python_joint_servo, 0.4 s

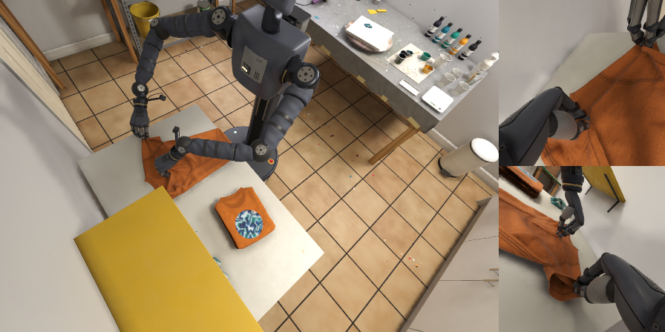R joints 52 60 -80 88 130 -15 -70, 580 -247 43, 30 24 -92, 61 70 38, 0, tips 15 43 125, 22 48 125, 6 52 127, -13 47 122, -28 49 110. L joints 62 11 -81 70 42 -52 37, 622 -45 34, -1 -1 -100, -87 49 0, 0, tips 14 -41 124, 21 -51 126, 5 -48 126, -12 -47 122, -28 -49 109. Torso joints 705. Base. Camera 803 461 1040, -42 -21 -89, -65 74 13
right.servo_j([0.900, 1.046, -1.389, 1.532, 2.263, -0.265, -1.222])
right.gripper.move(0.000)
right.move_thumb(0.015, 0.043, 0.125)
right.move_index(0.022, 0.048, 0.125)
right.move_middle(0.006, 0.052, 0.127)
right.move_ring(-0.013, 0.047, 0.122)
right.move_little(-0.028, 0.049, 0.110)
left.servo_j([1.080, 0.198, -1.411, 1.215, 0.738, -0.901, 0.640])
left.gripper.move(0.000)
left.move_thumb(0.014, -0.041, 0.124)
left.move_index(0.021, -0.051, 0.126)
left.move_middle(0.005, -0.048, 0.126)
left.move_ring(-0.012, -0.047, 0.122)
left.move_little(-0.028, -0.049, 0.109)
torso.move(0.705)
base.move(0.000, 0.000, 0.000)

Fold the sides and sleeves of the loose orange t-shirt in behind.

right.servo_j([0.899, 1.046, -1.388, 1.532, 2.264, -0.265, -1.222])
right.move_thumb(0.021, 0.082, 0.102)
right.move_index(0.018, 0.027, 0.114)
right.move_middle(0.005, 0.037, 0.118)
left.servo_j([1.073, 0.177, -1.411, 1.196, 0.688, -0.919, 0.696])
left.move_thumb(0.021, -0.079, 0.102)
left.move_index(0.019, -0.027, 0.114)
left.move_middle(0.005, -0.036, 0.118)
